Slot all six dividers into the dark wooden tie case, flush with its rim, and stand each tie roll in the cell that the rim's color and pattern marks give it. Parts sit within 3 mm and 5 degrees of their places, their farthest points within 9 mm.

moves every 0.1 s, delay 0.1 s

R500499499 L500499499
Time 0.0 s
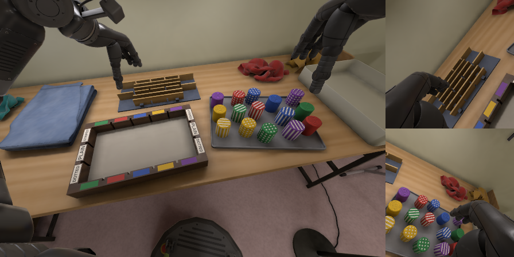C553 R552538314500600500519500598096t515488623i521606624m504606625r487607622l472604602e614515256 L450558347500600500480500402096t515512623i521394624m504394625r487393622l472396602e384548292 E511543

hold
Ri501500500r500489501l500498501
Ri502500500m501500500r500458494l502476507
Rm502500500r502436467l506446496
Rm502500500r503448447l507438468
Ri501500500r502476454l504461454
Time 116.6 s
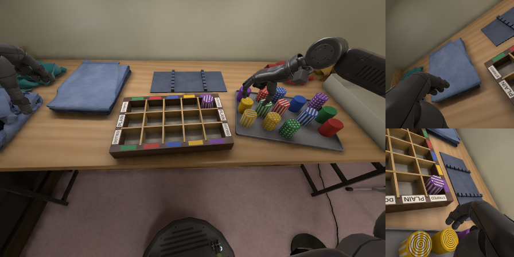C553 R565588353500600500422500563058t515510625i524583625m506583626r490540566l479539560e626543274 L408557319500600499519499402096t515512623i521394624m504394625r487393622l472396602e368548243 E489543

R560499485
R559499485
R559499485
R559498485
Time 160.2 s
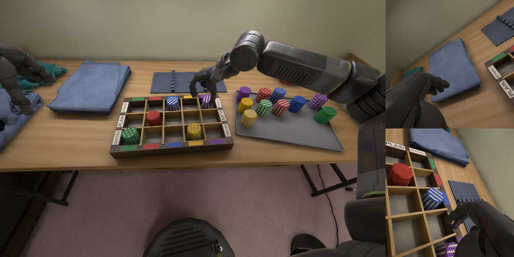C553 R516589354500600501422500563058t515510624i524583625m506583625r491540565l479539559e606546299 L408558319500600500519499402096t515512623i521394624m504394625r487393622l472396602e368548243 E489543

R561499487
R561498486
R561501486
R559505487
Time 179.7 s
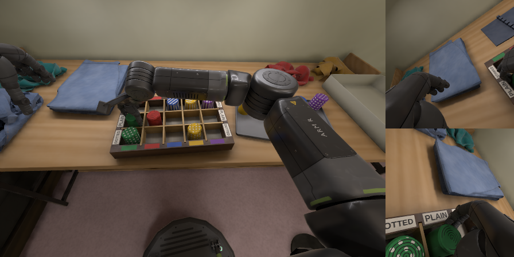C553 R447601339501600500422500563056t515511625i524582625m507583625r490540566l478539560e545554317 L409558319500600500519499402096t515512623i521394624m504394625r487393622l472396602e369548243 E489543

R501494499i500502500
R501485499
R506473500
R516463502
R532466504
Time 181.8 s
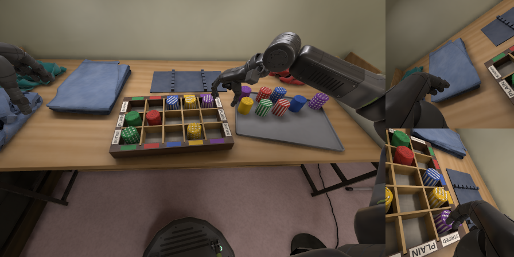C553 R537588353500600500422500563057t515511625i524583625m507583625r490540566l478539560e617551289 L409557319500600499519499402096t515512623i521394624m504394625r487393622l472396602e368547243 E489543

R562499509
R563499509
R563498509
R562499509
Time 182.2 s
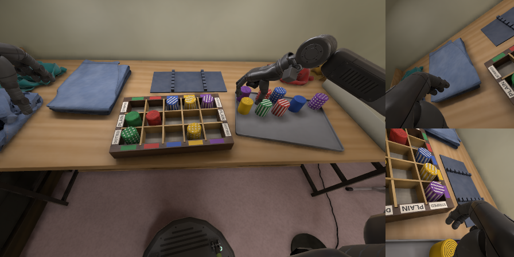C553 R560588357500600500422500563057t515511625i524583625m507583625r490540566l478539560e624552279 L408557319500600499519499402096t515512623i521394624m504394625r487393622l472396602e368548243 E489543

R562499509
R561501509
R559504509
R551509507
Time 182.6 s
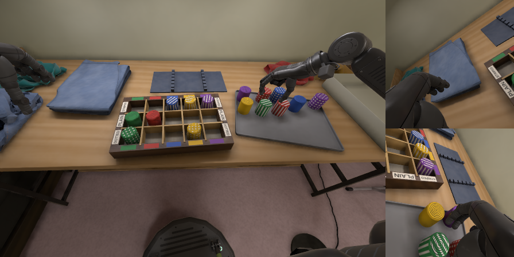C553 R581588361500600500422500563057t515511625i524583625m507583625r490540566l478539560e626552275 L408557319500600499519499402096t515512623i521394624m504394625r487393622l472396602e368548243 E489543

R538511505
R522510502
hold
hold
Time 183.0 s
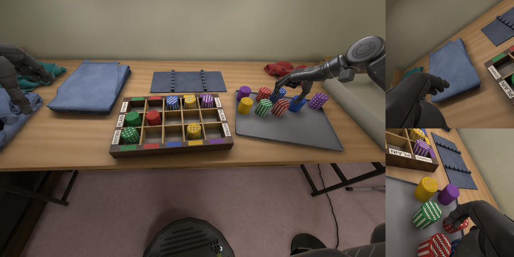C553 R597592363500600500422500563057t515511625i524583625m507583625r490540566l478539560e626553274 L408557319500600499519499402096t515512623i521394624m504394625r487393622l472396602e368548243 E489543

R499499499
hold
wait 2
R499498499
R498498499
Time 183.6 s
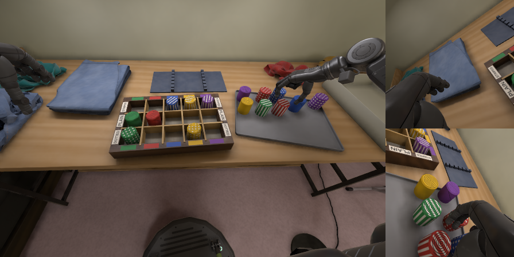C553 R597593363500600500422500563057t515511625i524583625m507583625r490540566l478539560e626553274 L408557319500600499519499402096t515512623i521394624m504394625r487393622l472396602e368548243 E489543

hold
hold
hold
R500504499e500498501
R501509500e500498500
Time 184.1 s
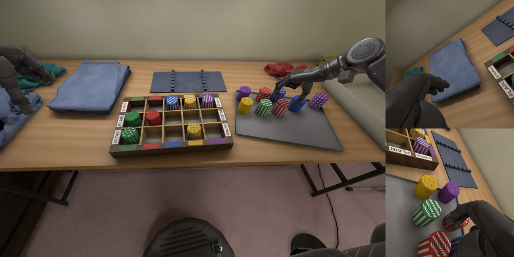C553 R597593363500600500422500563057t515511625i524583625m507583625r490540566l478539560e626553274 L408557319500600499519499402096t515512623i521394624m504394625r487393622l472396602e368548243 E489543

R501515500
R501517500
R500517499
R500513499t500502499i500497500m500497500
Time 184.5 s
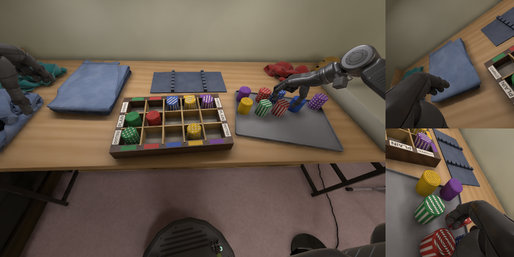C553 R597599364500600500422500563057t515511625i524583625m507583625r490540566l478539560e626554274 L408558319500600499519499402096t515512623i521394624m504394625r487393622l472396602e368548243 E489543

R500508499t500508499i500491500m500492500
R500504499t500501500i500499500m500499500
Rt500504500i500498500m500498500r500500498l501500498
R499499499t500503500i500497500m500497500r500501500l501500500
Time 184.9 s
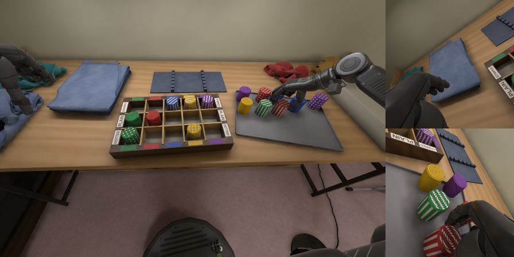C553 R597602364500600500422500563049t515514624i524579625m507579625r490540566l478539560e626554274 L408558319500600499519499402096t515512623i521394624m504394625r487393622l472396602e368548243 E489543

hold
Rt500504500i500495500m500495500r500500501
Rt500504500i500496500m500496500
Ri500499500m500499500r500500499l500500499
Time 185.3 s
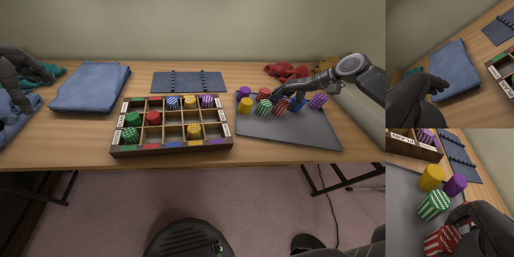C553 R597603364500600500422500563040t515519624i524574625m507574625r490540566l479539560e626554274 L408558319500600499519499402096t515512623i521394624m504394625r487393622l472396602e368548243 E489543

Rt500504500i500499500m500499500r500500498l500500498
Ri500498500m500498500r500500497l500500497
hold
Rt500503500r500501498
R499494499t500504500i500498500m500498500l500501499
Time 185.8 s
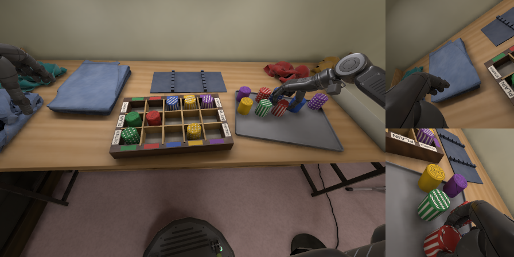C553 R597602364500600500422500563037t515520625i524573625m507573625r490540563l479539557e626554274 L408558319500600499519499402096t515512623i521394624m504394625r487393622l472396602e368548243 E489543

R499485499t500504499m500498499
R499471499i500497499m500497499
R500457499i500497500
R492450499t500501500i500498500l500499500
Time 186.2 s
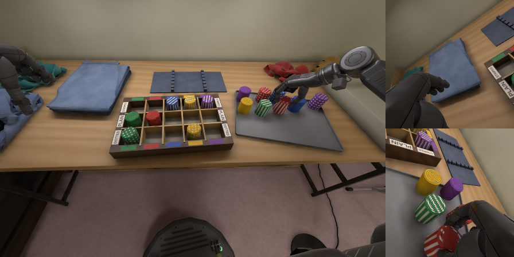C553 R597594363500600500422500563033t515523624i524571625m507571625r490541562l479540556e626553274 L408558319500600499519499402096t515512623i521394624m504394625r487393622l472396602e368548243 E489543

R478453498m500499500r500500501l500499501
R461466498
R448483497
R441495498r500499501l500500501e492496514
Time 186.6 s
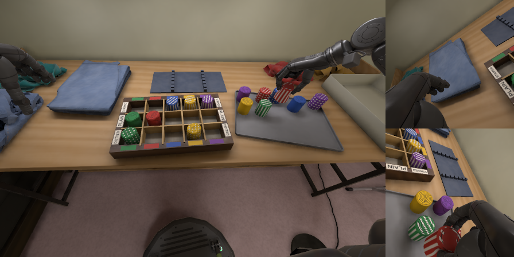C553 R585581363501600500422500563034t515522624i524571625m507571625r491541563l479539557e624551278 L408558319500600499519499402096t515512623i521394624m504394625r487393622l472396602e368548243 E489543

R440499497
R440499497t500501500
R440498497
R440499497r499500501
